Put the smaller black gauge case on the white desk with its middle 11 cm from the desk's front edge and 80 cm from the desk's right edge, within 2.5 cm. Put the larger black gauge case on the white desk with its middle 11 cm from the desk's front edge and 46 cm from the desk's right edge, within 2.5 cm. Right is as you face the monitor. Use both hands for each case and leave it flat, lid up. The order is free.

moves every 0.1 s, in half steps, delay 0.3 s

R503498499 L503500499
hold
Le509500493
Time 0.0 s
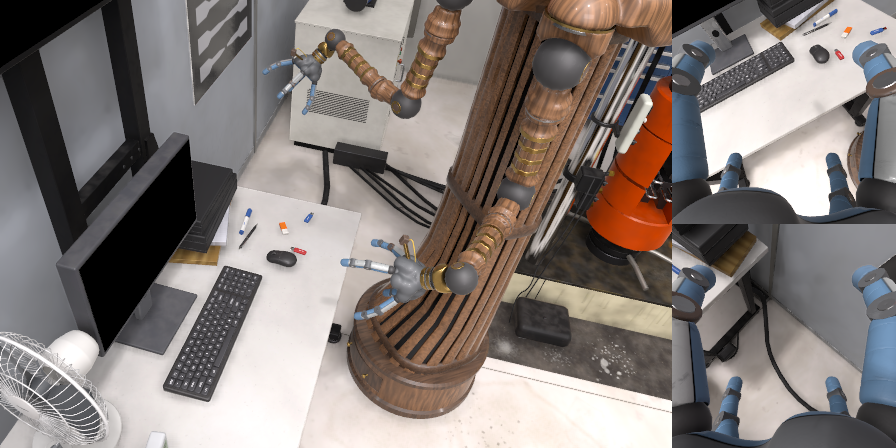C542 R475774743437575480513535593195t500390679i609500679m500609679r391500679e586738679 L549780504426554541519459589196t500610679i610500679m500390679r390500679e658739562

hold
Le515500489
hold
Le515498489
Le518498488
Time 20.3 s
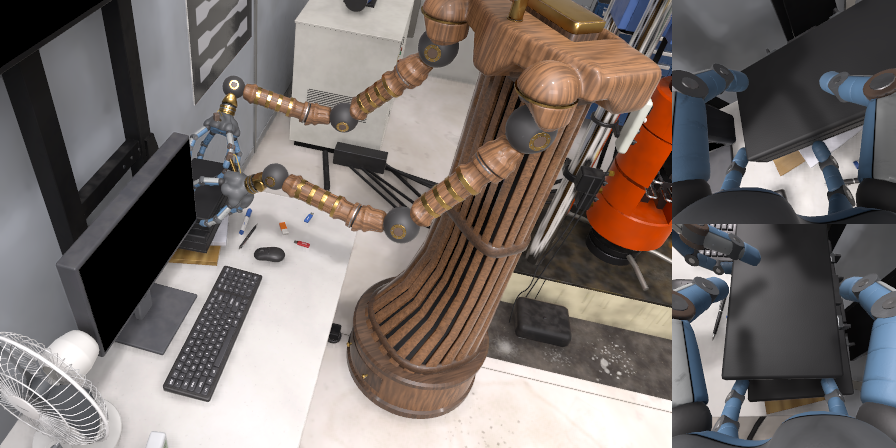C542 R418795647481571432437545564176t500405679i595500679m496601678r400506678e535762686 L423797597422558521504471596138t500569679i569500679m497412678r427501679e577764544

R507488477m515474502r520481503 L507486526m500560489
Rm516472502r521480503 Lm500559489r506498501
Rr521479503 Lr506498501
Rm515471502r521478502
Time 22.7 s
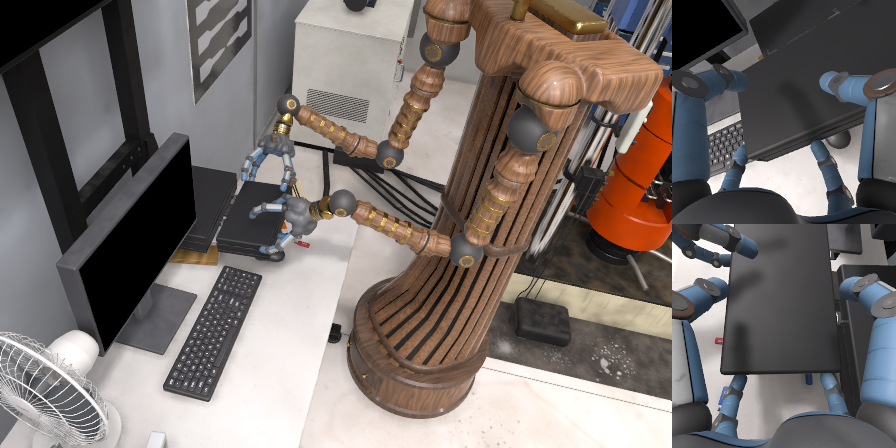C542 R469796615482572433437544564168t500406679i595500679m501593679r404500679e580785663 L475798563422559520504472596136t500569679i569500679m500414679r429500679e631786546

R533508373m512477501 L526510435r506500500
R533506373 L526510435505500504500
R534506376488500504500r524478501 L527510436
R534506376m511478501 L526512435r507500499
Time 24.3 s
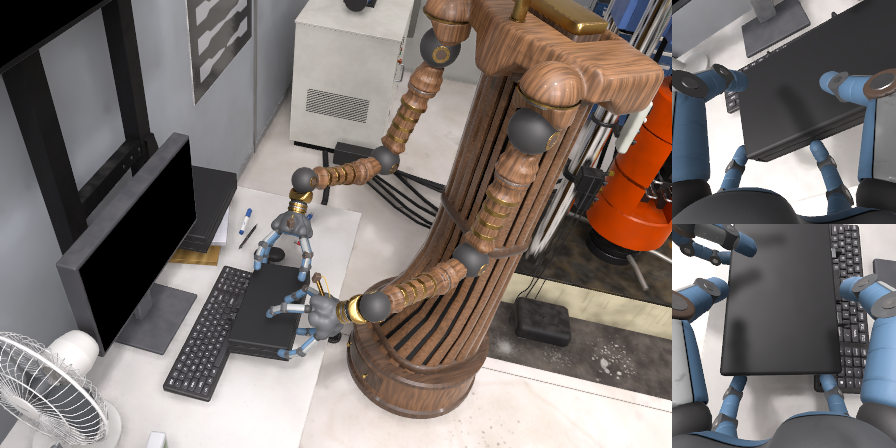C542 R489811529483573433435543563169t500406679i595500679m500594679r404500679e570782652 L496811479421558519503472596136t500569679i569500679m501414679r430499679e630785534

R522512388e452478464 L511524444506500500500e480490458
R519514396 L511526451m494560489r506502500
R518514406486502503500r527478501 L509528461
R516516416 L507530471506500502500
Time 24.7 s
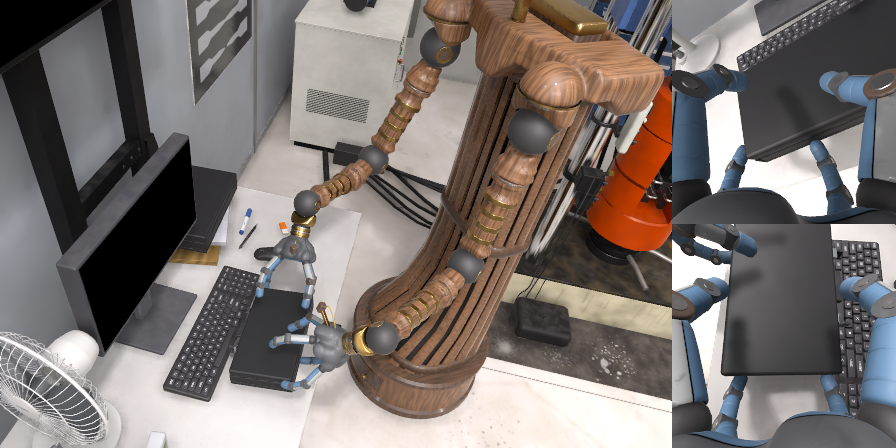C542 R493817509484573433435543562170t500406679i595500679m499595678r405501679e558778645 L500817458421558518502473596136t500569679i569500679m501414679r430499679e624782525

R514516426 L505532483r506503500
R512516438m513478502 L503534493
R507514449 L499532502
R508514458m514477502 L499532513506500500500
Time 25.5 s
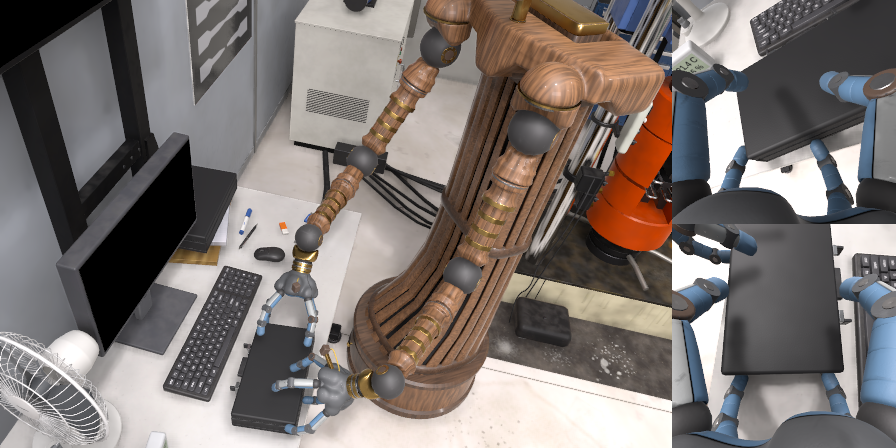C542 R495829490483573434433541562167t500406679i595500679m506592678r407500679e550771633 L503830439420558516500473596136t500569679i569500679m500414679r432501679e619778513

Rm502485503r522477500 Lr501500500
R508500473m500486503
Rt500499500m500488503r521477500 Lt500499500i498500500m495532499r503499500
R511498477t500494500i506500500m499495504r514477501 L495506539t500493500i493500500m498509501r501498500
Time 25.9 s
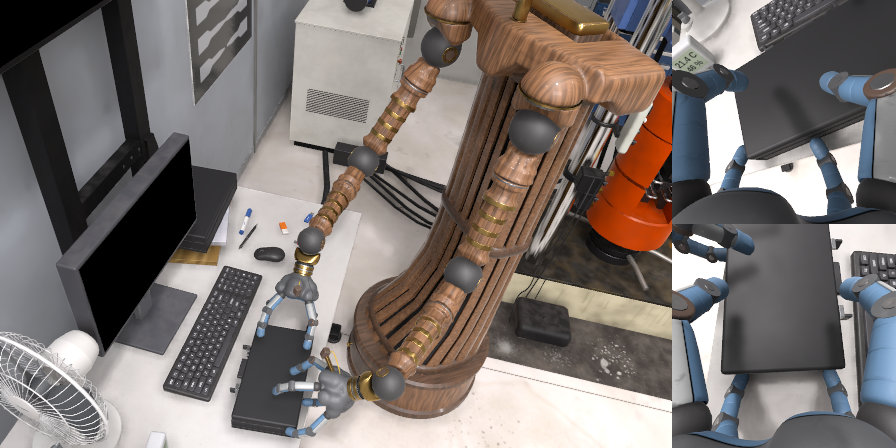C542 R495831490481573435433539563164t500406679i595500679m508590679r408500680e550771632 L504831439420558515499474596136t500569679i569500679m501414679r434502679e619778514

R514498482t500489500i512500500m498503505r507477503 L497504542t500488500i488500500m499503501
R513496488t500489500i514500500m500509503r499477503 L498502538t500488500i488500500m497504501
R513496494m499512501r496479501 L500500528t500488500i488500500m495507503r500501500
R514498503t500495500m498512499r493480499 L500502511t500499500i498500500m495514505r504502500
R514500514m497510498r491483497e513512520 L499502491t500493498i488500497m494531507r519503498
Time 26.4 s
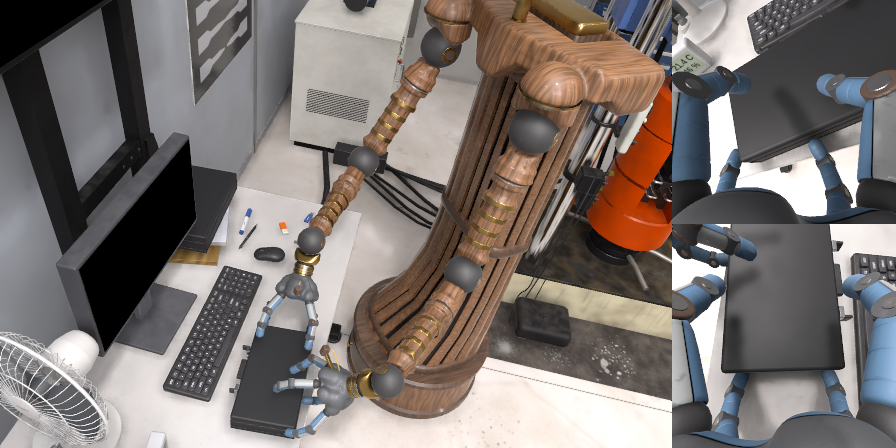C542 R495830490481572433433540562176t500397679i604500679m505593683r408498682e551772633 L503831442420558516500473596145t500561679i561500679m505397676r433499679e620779516

R509498525m496506497r491485496 L499502474t500484494i475500491m494548505r535501492
R505496532m497503497r492495497 L499500465t500473489i462500483m494560498r547500484
R504500534r493508498 L498498463t500484493i476500490m494542497r533499489
R501498535r496517499 L500492461t500495499i492500498m497522496r515499496
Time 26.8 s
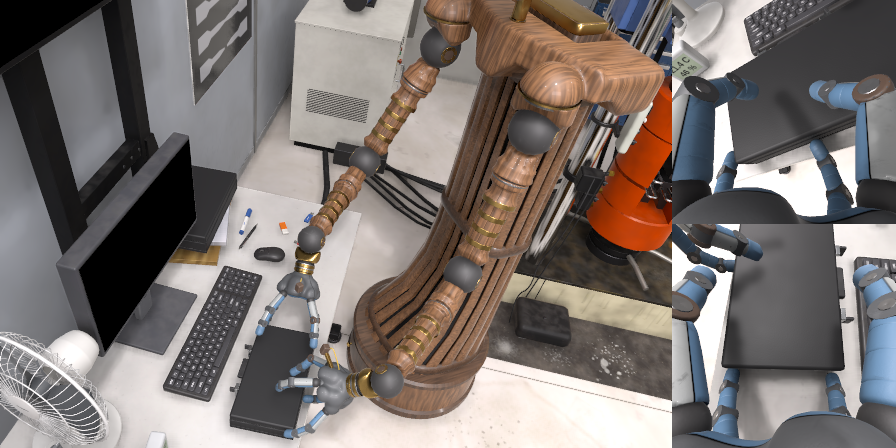C542 R497830491483569430433544560195t500390679i610500679m502608682r399481682e553774636 L504831440420558518501472596128t500552678i550500677m506404679r437501678e619778512

R498486542r498516499 L513478473t500518509i528500513m499505500r477499512
R491474550r498512499 L528460489t500518509m500499502r471499514
R485464565r499508500 L534446507r480500508
R480458578 L534442518r495500501
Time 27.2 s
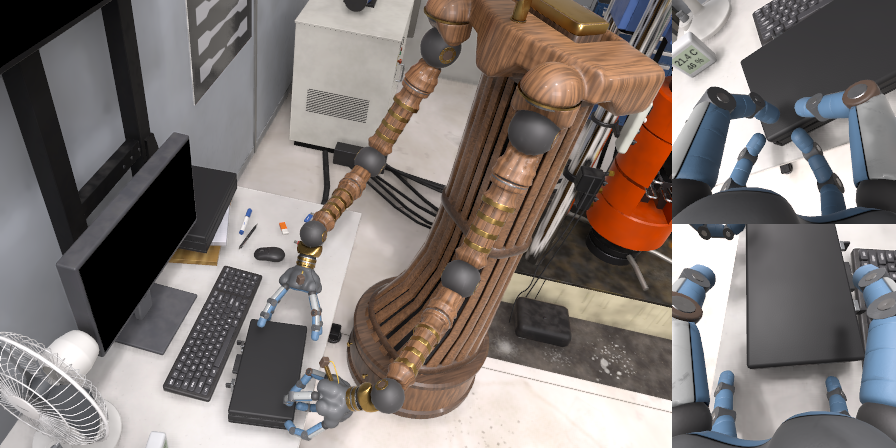C542 R497829499483568429434546560195t500390679i610500679m500609679r392490680e560778642 L503831432420557519502470595062t500533671i523500668m500452677r473500669e616775506

R475456587r500502500 L527446530
R471458590e525510529 L517454539502502501500
R469462591 L503464553506502502500
R466466592 L492472564507504503500
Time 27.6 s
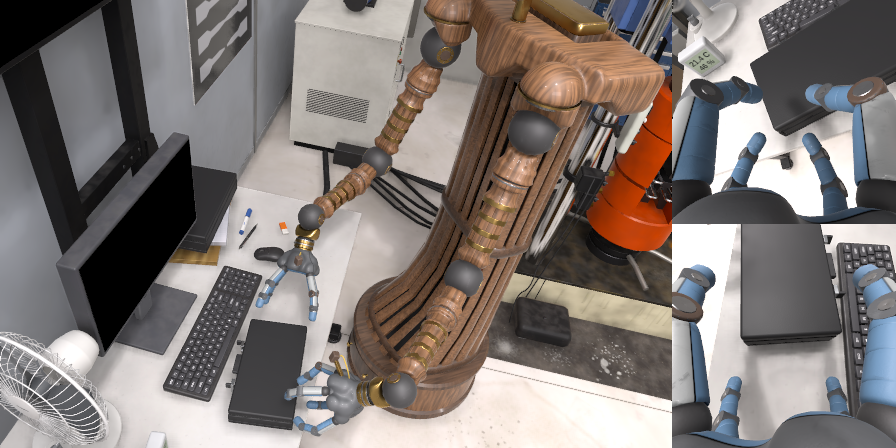C542 R494821514483568429434546560195t500390679i610500679m500610679r390500679e568782649 L510820433420557518501471596080t500549679i549500678m500450679r449500679e621778512

R465468594 L482480573508504501500
R463470595 L474486576508502501500
R463474595 L468492582507504503500
R460476596 L463496582509504504500
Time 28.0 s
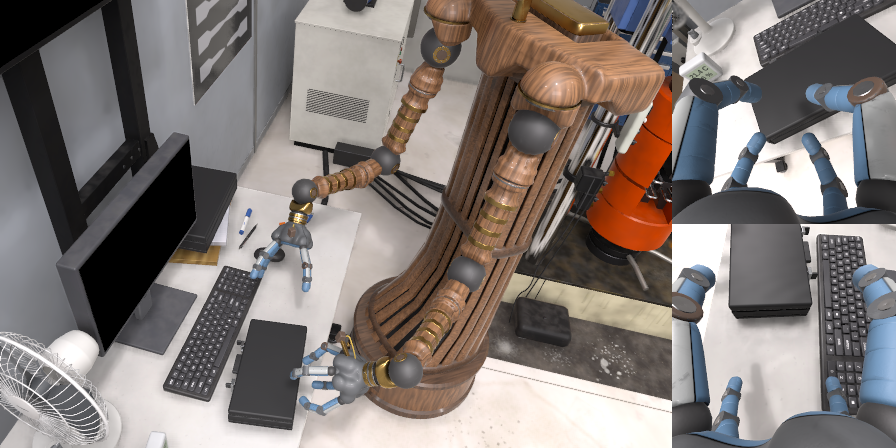C542 R487813533483568429434546560195t500390679i610500679m500610679r390500679e575784654 L510813445420556522503467594080t500550679i550500678m500450679r450500679e624781519

R460476596 L458500585511504504500
R461478594 L456502584509504504500
R459478593 L454504585510504502500
R458478595 L454504585512504503500
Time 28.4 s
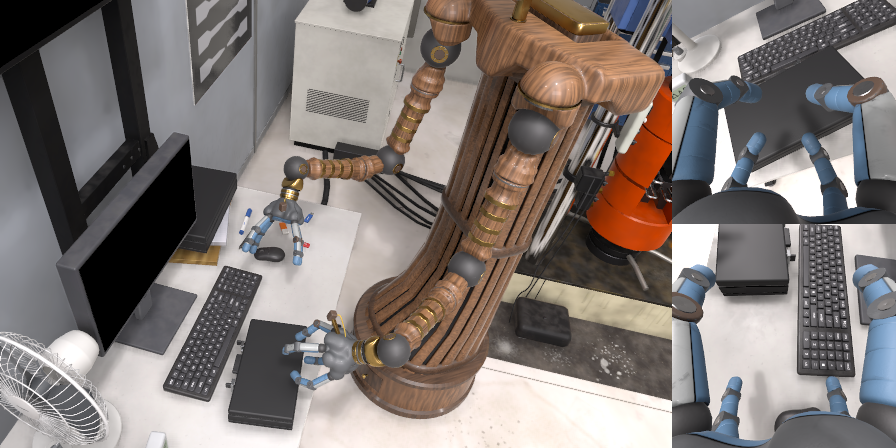C542 R478808554483568429434546560195t500390679i610500679m500610679r390500679e578784657 L503812463420553527505461592080t500550679i550500678m500450679r450500679e625783525

R458478595e469492529 L452504584512504503500
R459480593 L451506586511504504500
R458480595 L452506584511504504500
R460480592 L454506585512502503500
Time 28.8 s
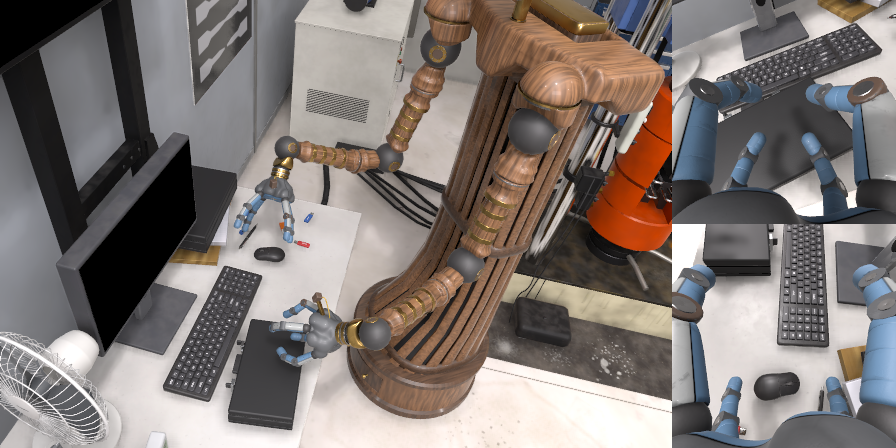C542 R469803574483568429434546560195t500390679i610500679m500610679r390500679e575784661 L492813482420550534508453588080t500550679i550500678m500450679r450500679e625783529

R459480593500498500500 L454504583512502503500
R459480593 L457504582509504504500
R459482593 L458504580509504504500
R460482592e457480543 L457504578509502504500
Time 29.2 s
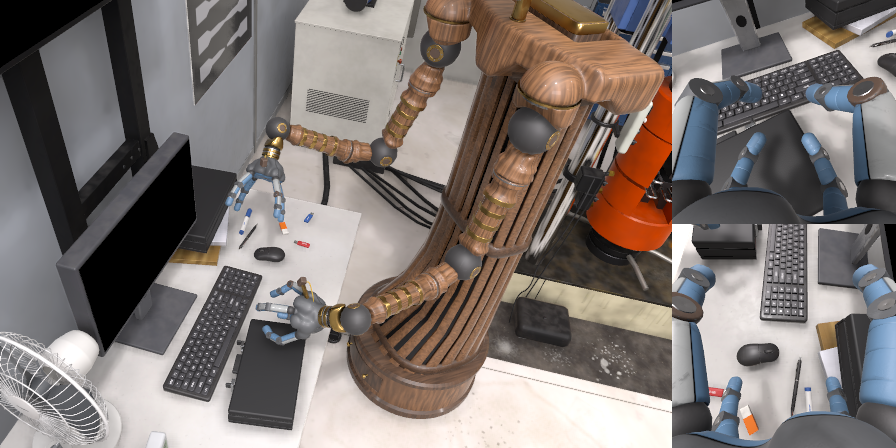C542 R460799595483568429434546559195t500390679i610500679m500610679r390500679e569782667 L481814501420545540511446583080t500550679i550500678m500450679r450500679e623783532

R459484593 L457502576509502504500
R457484593 L459502576508502501500
R458486591 L458502574508502501500
R458488591 L459504572507502503500
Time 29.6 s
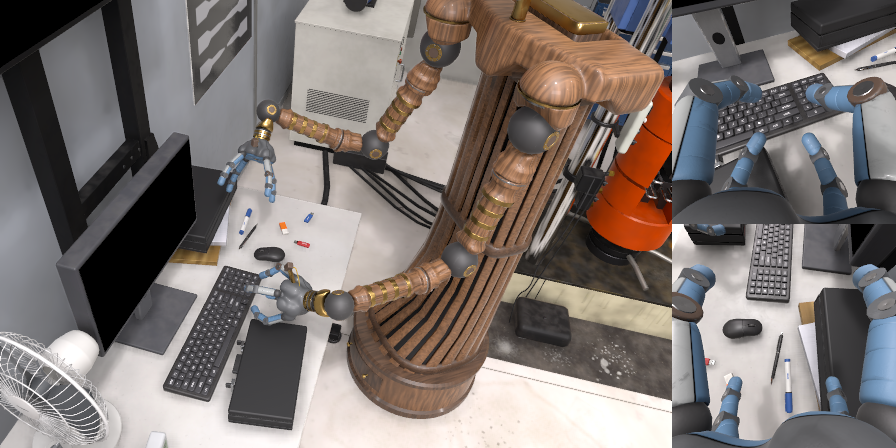C542 R450795616483568428434546559195t500390679i610500679m500610679r390500679e561778676 L471816518420540545514440579080t500550679i550500678m500450679r450500679e620783533

R456492590 L458504569506502502500
R454496589 L458504569506502502500
R453504587e454462546 L457504571
R453512582 L457502571504502501500
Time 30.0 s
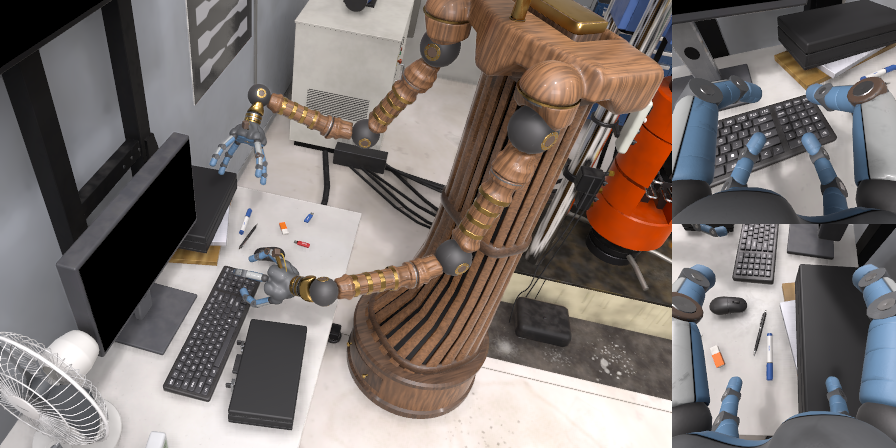C542 R440793636484567428434547559195t500390679i610500679m500610679r390500679e551772684 L461817535421537549516436575080t500550679i550500678m500450679r450500679e615782534

R454518574 L458502567
R455524564 L461502562e462486498
R460528553 L465500555
R466530543 L470498548
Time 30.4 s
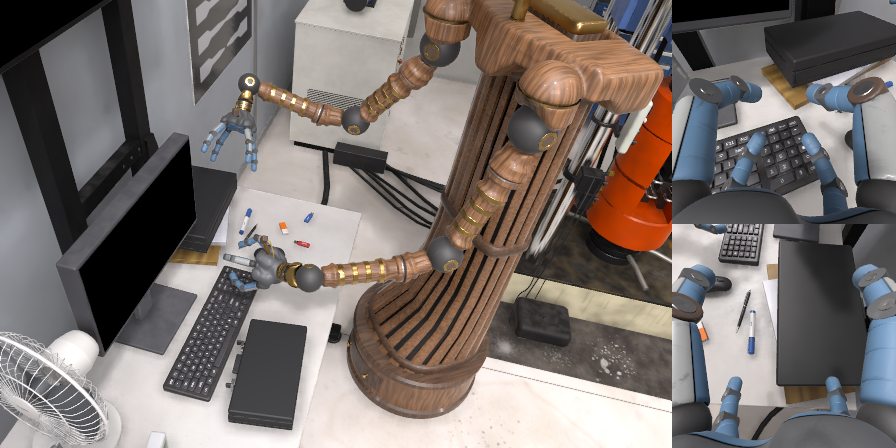C542 R429795655484567428434547558195t500390679i610500679m500610679r390500679e542764693 L450818551421534551518434573080t500550679i550500678m500450679r450500679e607779535

R472530534 L474500544
R475528527 L478498534
R479522520 L485498528
R485516516 L487498521
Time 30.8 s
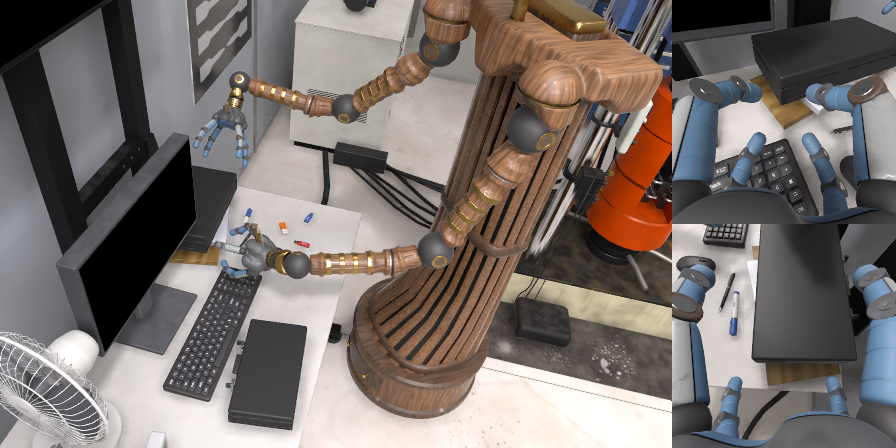C542 R420802667484567428434547558195t500390679i610500679m500610679r390500679e533756697 L442818563421534551518434573080t500550679i550500678m500450679r450500679e600777535

R493510508 L495498513
hold
L503498499
R505496498
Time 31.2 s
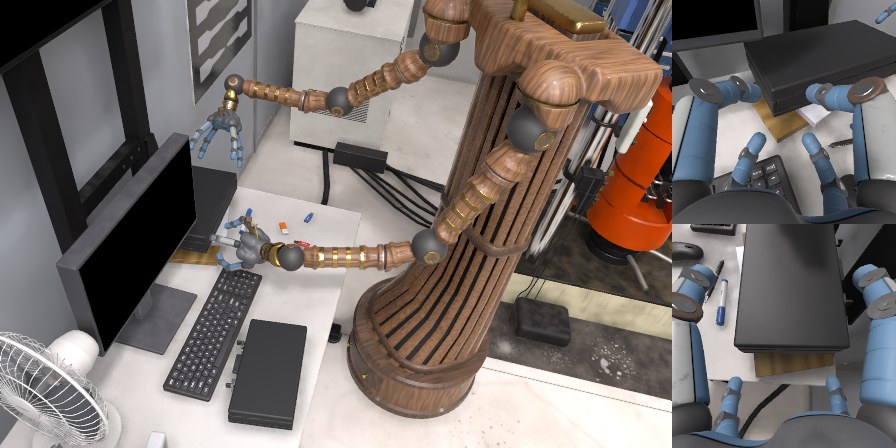C542 R415808671484567428434547558195t500390679i610500679m500610679r390500679e529752698 L438818569421534551518434573080t500550679i550500678m500450679r450500679e597775536

hold
hold
R513484490t500505500i495500500m500496500r504500500 L512496485t500504500i504500501m500496500r496500500
R525472480t500510500i490500500m500490500r510500500 L523494468t500510500i510500501m500490500r491500500
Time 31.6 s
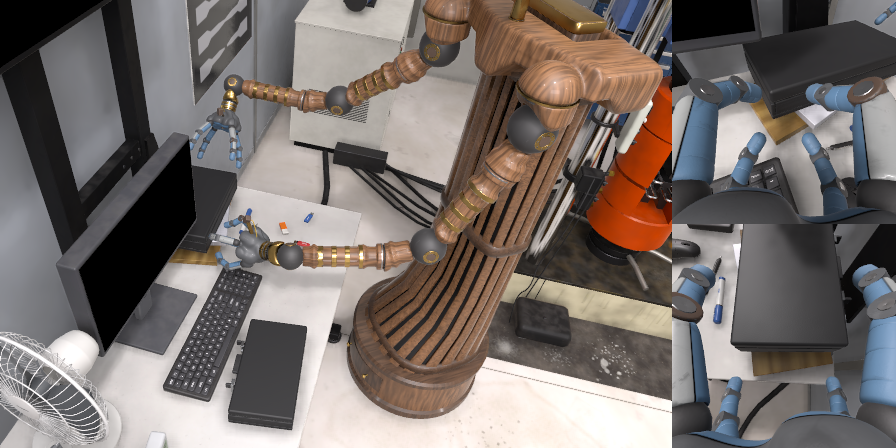C542 R415808671484568428434546559195t500390679i610500679m500610679r390500679e529752698 L438819570421534551518434573080t500550679i550500678m500450679r450500679e597775536

R537462467t500511500i488500500m500488500r511500500 L534492451498500499500i509500500
R544456455500498500500t500509500i490500500m500490500r510500500 L539490438496500500500
R549458442t500506500i496500500m500496500r504500500e534532485 L546490426494500500500
R551464430t500499500r501500500e536534480 L552490422492500499500
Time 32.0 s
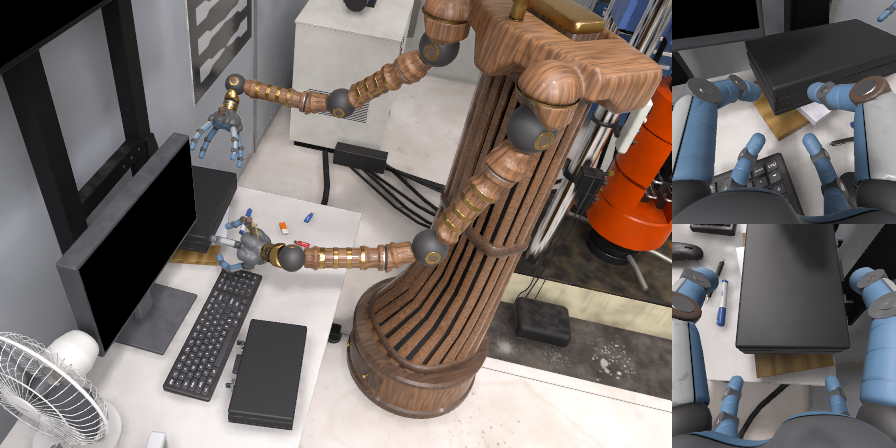C542 R418804668483568429434546559185t500398679i602500679m500602679r398500679e534757696 L441818565421535551518434573092t500556679i555500679m500444679r444500679e601777535

R553474420498496499500t500502502i487500502m500487502r513500502e535534471 L554490418490502498500
R551482415t500497500i499500500m500499500r501500500e530530467 L554490418490502498500
R548492411t500502499i497500500m500497500r503500500 L552490417488502497500
R546498411500496500500t500515500i482500500m500482500r517500500 L551490419488502497500
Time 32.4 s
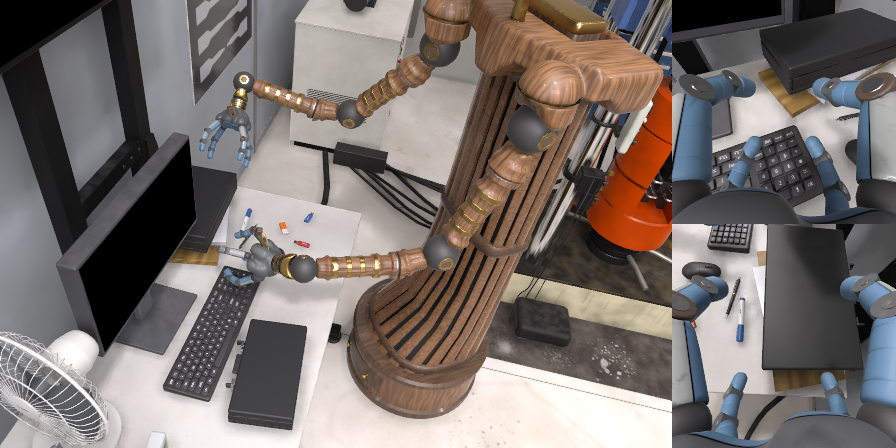C542 R429796655484568429434546559173t500403680i596500679m500596679r404500679e544766691 L451816549421538549517438577100t500560679i559500679m500440679r441500679e610780534

R544504410t500502499i503500499m500503499r497500499 L550490421488500497500
R544506410498496499500 L550490423488500497500
R545510408 L549490425486502497500
R545510408 L548490427486502497500
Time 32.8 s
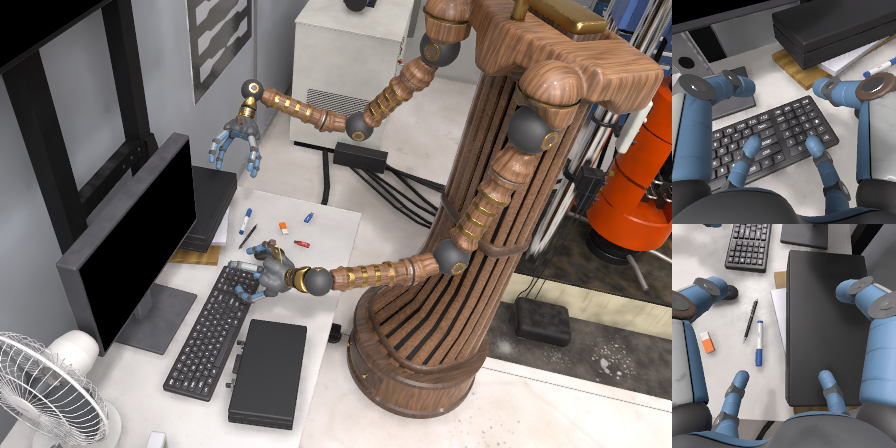C542 R439795636485569429432545558151t500412680i582500680m500582680r417500680e552773682 L463815531422543546517445582100t500560679i559500679m500440679r441500679e617782533

R544512410500498500500e526516472 L547492428488502497500
R541514411499496502500i501500500 L547492430488502497500
R541516411m500501500 L545492430489500496500
R542516409498498499500 L543492433491500496500
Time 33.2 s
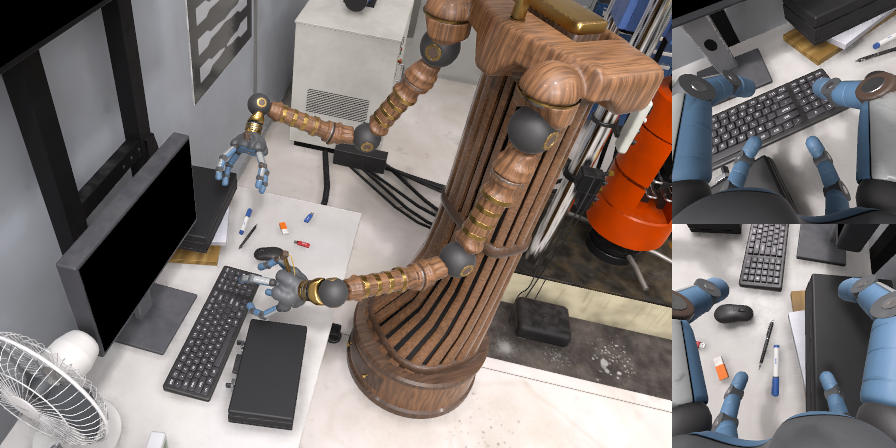C542 R448797615487568428432546557168t500406679i594500679m500594679r406500679e559777675 L473813514424549541517453587100t500560679i559500679m500440679r441500679e621783532

R541516411 L543492433490502498500
R541516411500498500500 L543492433490502498500
R541518411 L541494434492500499500
R540518410 L541496434494500498500
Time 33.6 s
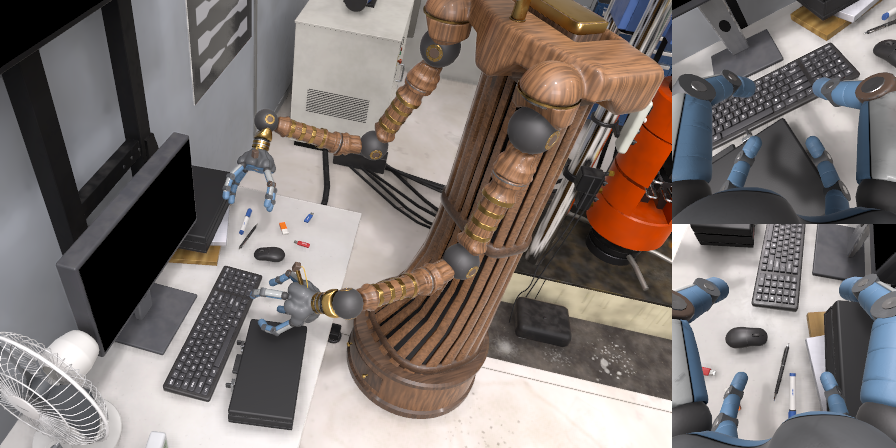C542 R457801596488568428431546555169t500406679i594500679m500595679r406500679e565780667 L483812499425554538516460590100t500560679i559500679m500440679r441500679e623783530

R541520411 L543496435496500499500
R541520413 L543498433
R539518412e505502487 L543502433
R539518412 L543504429
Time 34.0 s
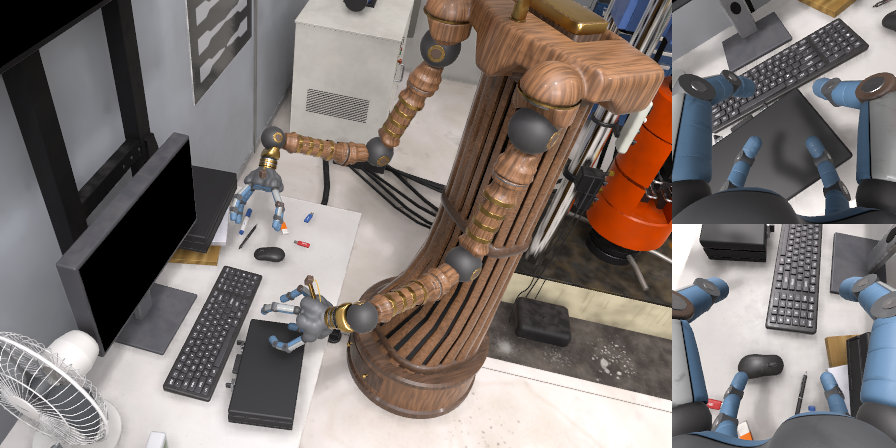C542 R466806575489569428430546555169t500406679i594500679m500595679r406500679e569782662 L492811484425557535516465592100t500560679i559500679m500440679r441500679e623783527

R541520413 L544506427
R541520411 L546510428
R541518413 L545514423
R540518415 L543518422
